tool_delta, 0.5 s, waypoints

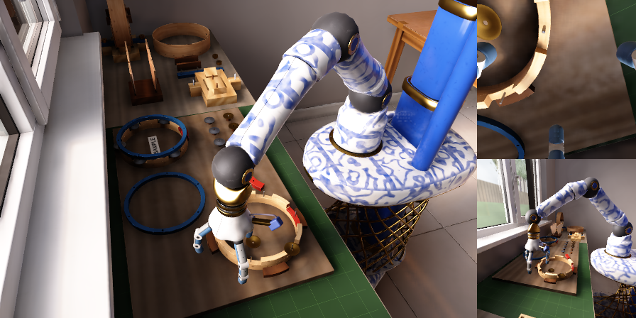R -8 672 444, -2 100 -3, -61 -3 -79, 119, tips 0 -67 146, 59 34 147, -59 34 146. Base. Camera 758, 1 67 75, 100 -1 0

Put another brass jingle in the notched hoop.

R500475499501500513482t500510500i491495500m510495500 B500500500
